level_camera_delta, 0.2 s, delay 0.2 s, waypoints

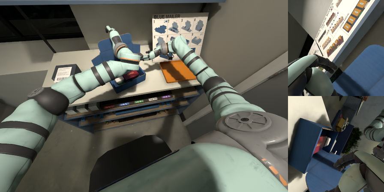R 19 389 524, -71 43 56, -62 0 -78, 60, tips 12 3 105, 17 76 105, 3 76 105. L -140 281 478, -45 57 68, 31 82 -48, 70, tips 13 2 104, 18 -81 106, 4 -81 105. Base. Camera 529, 5 86 51, 100 -6 0

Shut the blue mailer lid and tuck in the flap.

R500499500499502500500t500500500i500500500m500500500 L499517504500500500499t500500500i500500500m500500500 B500500500
